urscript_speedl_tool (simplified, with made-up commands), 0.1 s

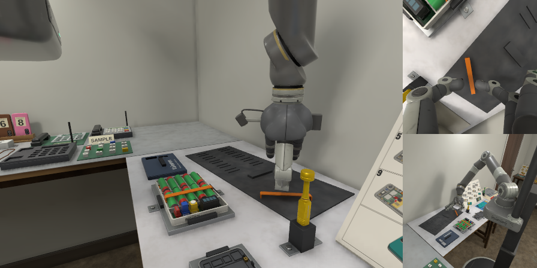R 174 218 440, 2 100 5, 34 -6 94, 21, tips 0 -24 158, 30 122 159, 0 21 160, -30 123 159. Camera 270, -1 24 97, 100 3 0

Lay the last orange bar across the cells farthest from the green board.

speedl(in_tool([-0.027, 0.003, 0.074, 0.01, 0.02, -0.69]), a=5)
rq_move(220)
set_thumb([0.000, 0.000, 0.000])
set_index([0.000, 0.000, 0.000])
set_middle([0.000, 0.000, 0.000])
set_ring([0.000, 0.000, 0.000])
